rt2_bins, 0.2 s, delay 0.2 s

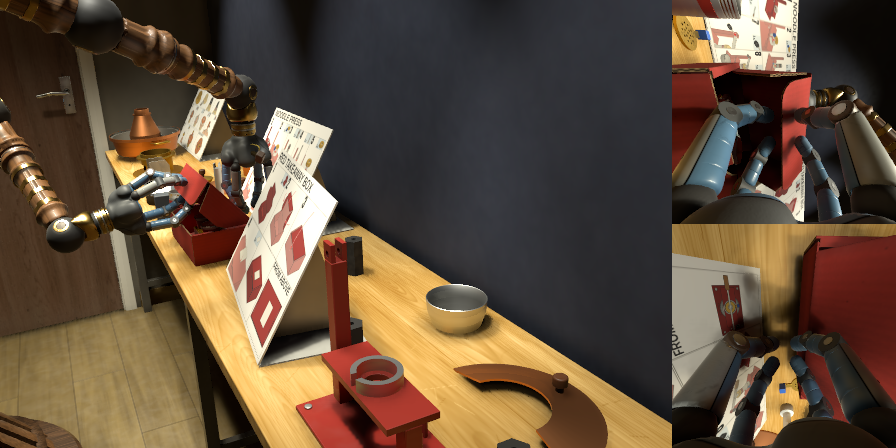R 801 6 81, -2 0 -100, -71 70 1, 27, tips 0 -23 179, 25 2 179, 3 24 179, -23 0 179. L 639 21 142, 98 2 20, -15 71 69, 46, tips 0 33 178, 33 0 178, 0 -32 178, -34 3 177. Base. Camera 347 -1494 566, 39 86 -34, 90 -44 -6

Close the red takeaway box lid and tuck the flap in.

0 128 128 128 128 128 128 210 128 128 128 128 128 128 127 127 127 128 128 128 126 128 124 128 157 129 177 128 127 127 123 128 127 128 132 127 130 130 128 128 128 128
